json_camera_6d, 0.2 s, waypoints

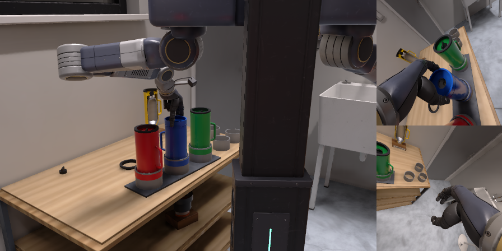R 402 -162 1295, 1 95 31, -22 -30 93, 43, tips 15 17 124, 24 76 125, 6 76 125, -10 40 66, -22 39 59. L -48 -22 1304, -1 95 32, -26 30 -92, 79, tips 14 -1 125, 24 -95 126, 6 -95 125, -10 -41 57, -22 -41 51. Base. Camera 615, -1 -95 -31
{"right": {"position": [0.402, -0.162, 1.295], "rotation": [-0.975, 0.083, -0.206, -0.222, -0.301, 0.928], "gripper": 0.043, "thumb": [0.015, 0.017, 0.124], "index": [0.024, 0.076, 0.125], "middle": [0.006, 0.076, 0.125], "ring": [-0.010, 0.040, 0.066], "little": [-0.022, 0.039, 0.059]}, "left": {"position": [-0.048, -0.022, 1.304], "rotation": [0.967, 0.090, -0.239, -0.255, 0.304, -0.918], "gripper": 0.079, "thumb": [0.014, -0.001, 0.125], "index": [0.024, -0.095, 0.126], "middle": [0.006, -0.095, 0.125], "ring": [-0.010, -0.041, 0.057], "little": [-0.022, -0.041, 0.051]}, "base": [0.000, 0.000, 0.000]}

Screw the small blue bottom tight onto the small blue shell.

{"right": {"position": [0.402, -0.163, 1.296], "rotation": [-0.975, 0.083, -0.206, -0.222, -0.300, 0.928], "gripper": 0.044, "thumb": [0.015, 0.018, 0.124], "index": [0.024, 0.076, 0.125], "middle": [0.006, 0.075, 0.125], "ring": [-0.010, 0.040, 0.065], "little": [-0.021, 0.039, 0.060]}, "left": {"position": [-0.049, -0.016, 1.306], "rotation": [0.855, 0.166, -0.492, -0.519, 0.266, -0.812], "gripper": 0.064, "thumb": [0.019, -0.049, 0.117], "index": [0.022, -0.071, 0.126], "middle": [0.006, -0.072, 0.122], "ring": [-0.010, -0.041, 0.057], "little": [-0.021, -0.041, 0.051]}, "base": [0.000, 0.000, 0.000]}
